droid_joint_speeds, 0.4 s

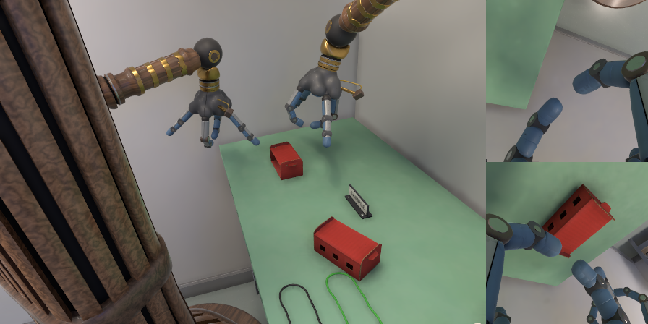R joints 45 66 -122 84 91 -57 -94, 554 -175 135, -25 28 -93, -63 68 37, 24, tips 0 -22 163, 146 0 157, 0 22 163, -143 0 161. L joints -13 -8 -13 103 -8 -101 46, 421 95 105, -5 13 -99, -93 -37 0, 25, tips 0 23 163, 144 0 159, 0 -22 163, -146 0 157. Torso joints 708. Base. Camera -263 -547 576, 68 52 -52, 54 -83 -13

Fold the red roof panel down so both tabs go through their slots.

done
